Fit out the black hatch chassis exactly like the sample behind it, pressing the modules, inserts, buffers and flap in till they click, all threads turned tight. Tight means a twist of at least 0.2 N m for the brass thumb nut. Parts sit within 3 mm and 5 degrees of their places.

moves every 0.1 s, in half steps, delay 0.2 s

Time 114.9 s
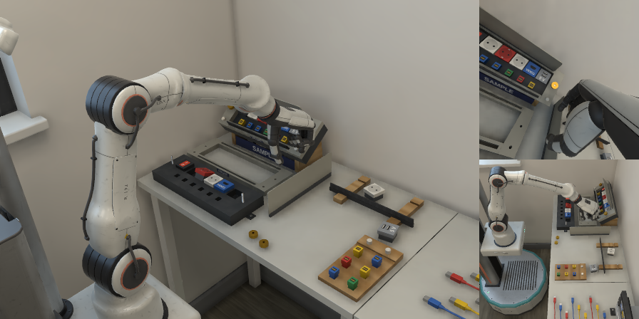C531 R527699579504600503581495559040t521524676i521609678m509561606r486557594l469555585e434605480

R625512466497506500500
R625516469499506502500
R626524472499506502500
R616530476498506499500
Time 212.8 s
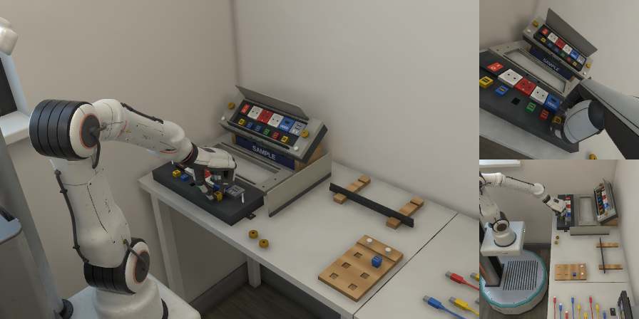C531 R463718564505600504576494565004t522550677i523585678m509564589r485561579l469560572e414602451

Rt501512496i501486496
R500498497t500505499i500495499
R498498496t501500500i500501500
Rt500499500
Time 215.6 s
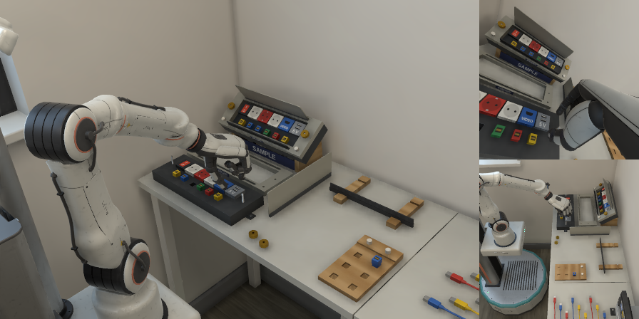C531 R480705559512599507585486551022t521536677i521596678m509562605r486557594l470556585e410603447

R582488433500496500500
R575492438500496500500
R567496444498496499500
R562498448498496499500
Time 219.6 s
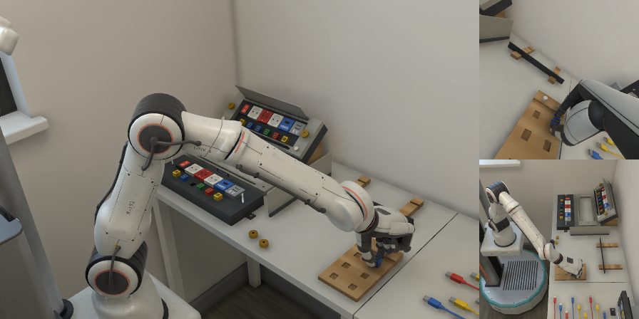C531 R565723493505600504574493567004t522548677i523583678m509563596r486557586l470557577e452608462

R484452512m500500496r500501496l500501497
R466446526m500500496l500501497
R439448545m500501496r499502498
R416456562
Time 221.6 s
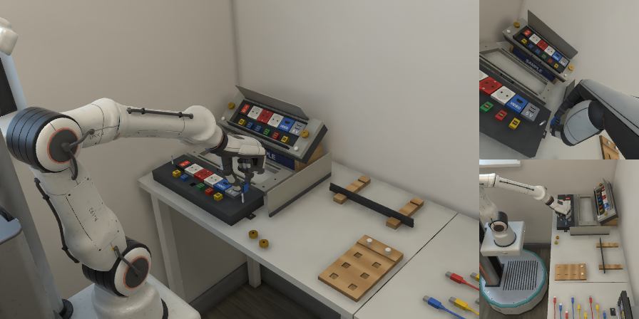C531 R479704558507600503572493569005t522548677i523583678m509564589r486561579l469559572e408603446

R402506576502498504500
R403512575
R412516567500498503500
R427520556
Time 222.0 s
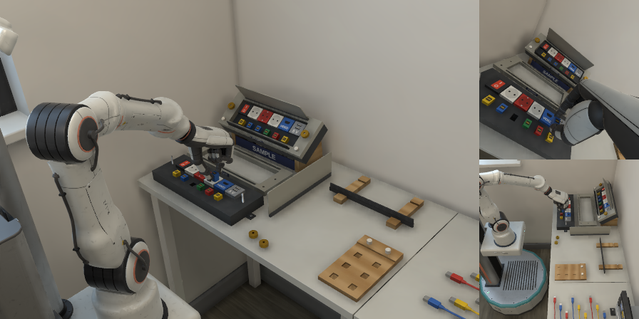C531 R455705577507600504572492569005t522548677i523583678m509564589r486561579l469559572e415602452

R449520540
R465522525
R480520514
R492518506500498503500
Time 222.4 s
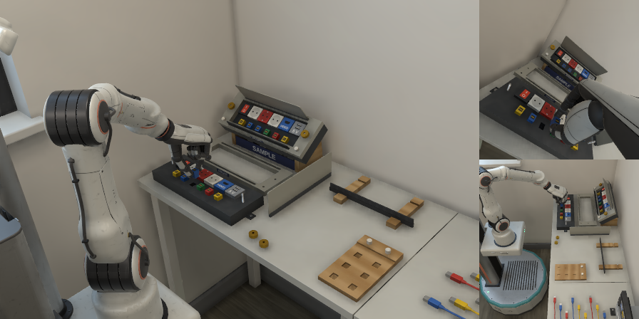C531 R444710585507600504571492570005t522548677i523583678m509564589r486561579l469559572e417601462

R499512502
hold
R500500497502500501500
hold
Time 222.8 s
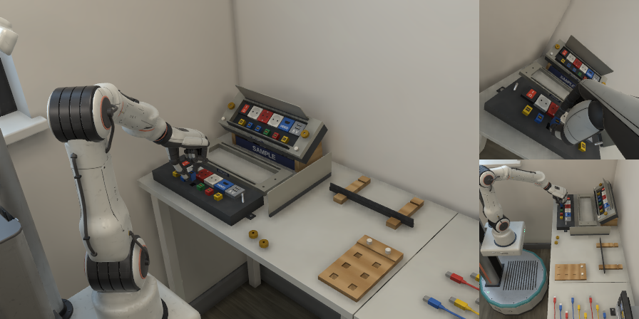C531 R443712585506600504571493570005t522548677i523583678m509564589r486561579l469559572e417601465

hold
R497504497499502489500
R491514498500506473500
R484520500502508462500
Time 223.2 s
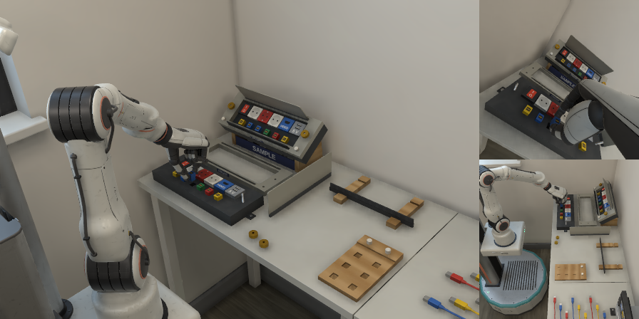C531 R443713585511599504571489569005t522548677i523583678m509564589r486561579l469559572e417601465

R485516502502508464500
R492512501501504477500
R497508500501502493500
R494504498
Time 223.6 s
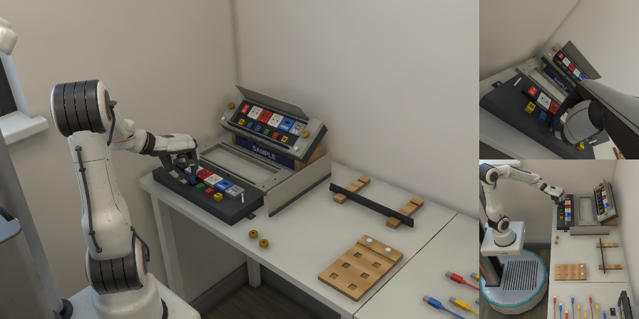C531 R441716586532595505570473566005t522548677i523583678m509564589r486561579l469559572e415602474

R494502498499500507500
R505502497499500526500
R518504497499500544500
R521502497500500543500
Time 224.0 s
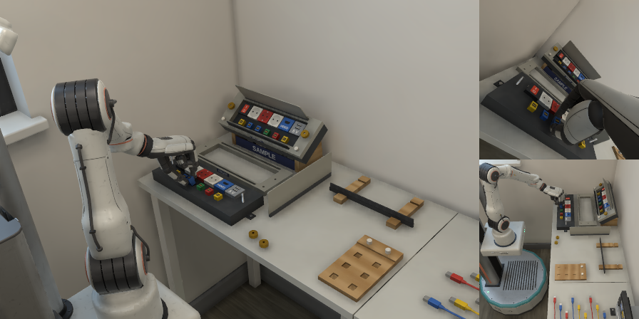C531 R441717586520598504573483566004t521549677i523584679m509564589r486561579l469559572e415602473

R514500499502500523500
hold
R504498498503500500500
hold
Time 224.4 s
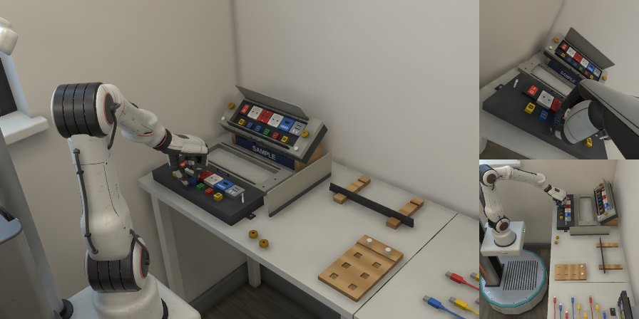C531 R443718585505600504575494566004t522549677i523584678m510564589r486561579l469559572e417601469

R501498498
R501498498500500500500
hold
Rt503517495
hold
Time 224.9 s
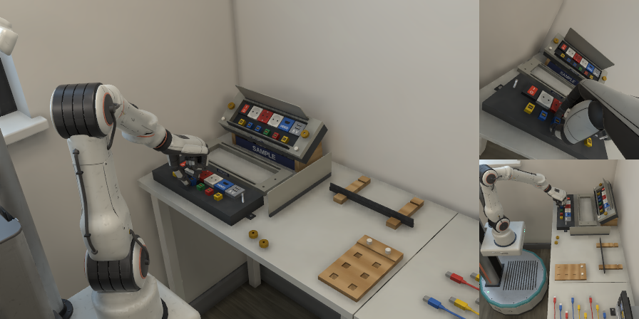C531 R443717585505600505575493566004t522548677i523584678m510564589r486561579l469559572e417601469

hold
R503500497
hold
hold
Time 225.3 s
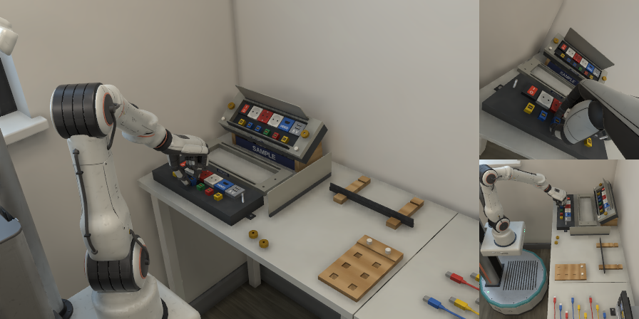C531 R443717585505600505575493566004t522548677i523584678m510564589r486561579l469559572e417601469

hold
Rt501509497i501490497
R500498497t500501500i500499500
R498498496t500499500i500501500
R498500496t500499500i500502500
R498498496t500499500i500502500
R497494495t501498500i500502500
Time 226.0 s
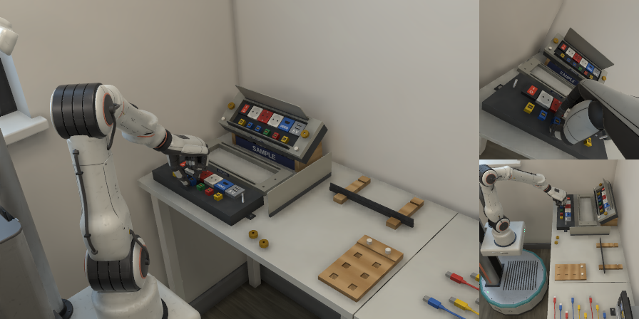C531 R443717585505600505575493566007t522546677i523585679m510564589r486561579l469559572e417601468

R497484495t500493499i499508499m500500503r500499502l500499502
R503476500t500490499i499511499m500498510r500497509l501497508
R524476518505500494500t499492500m499500508r500498506l500499506
R544482535509500487500i499504500m499500504r500496506l500499503
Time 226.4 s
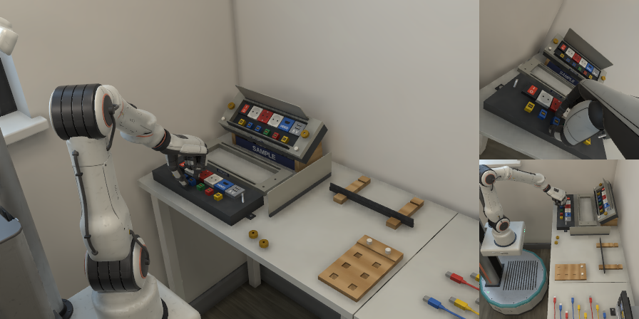C531 R442715584505600505575493566015t522541677i522591678m510563591r486560581l469558574e417601466

R533504526506500490500m500498506r500497505l500500502
R512526508504500495500m500498506l501500502
R501532498m500499505r500500503l501500502
R501540496t500501500m500501503r500501502l501500502
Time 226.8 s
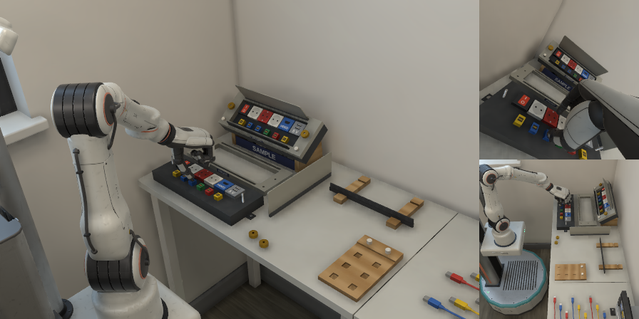C531 R449714590511599509574485566023t521535677i521598678m509560602r486556591l469557580e417602470

R504540495r500501502l500500502
R507540495t503499501m500501502r500501502l500500502
Rl500499502
R508538497
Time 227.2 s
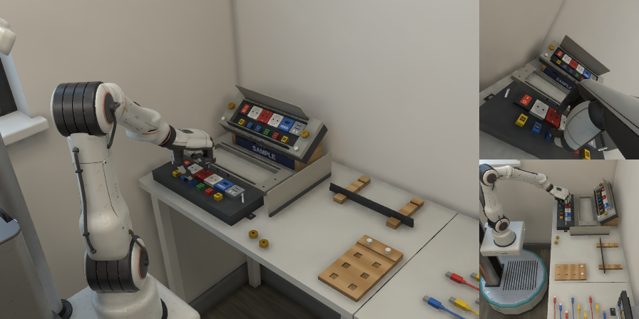C531 R448714590509599509574487566021t519538675i521598678m509561604r486556593l469557582e417601471

R508534497t504492502i500504500l501499501
R508514497t505485502i500509500
R508492497t505476502i500514500
R504486498t504468501i500516500
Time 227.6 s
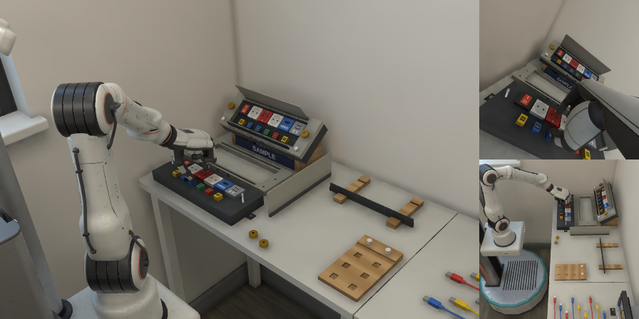C531 R448714590509599509574488566023t520537675i522600678m509562605r486557594l470555584e417602470

R502488501503500497500t502469499i500517500
R505492504500500500500t498485499i500517500
R508494507497500503500t497492500i500516500
R509496508496500505500t497498500
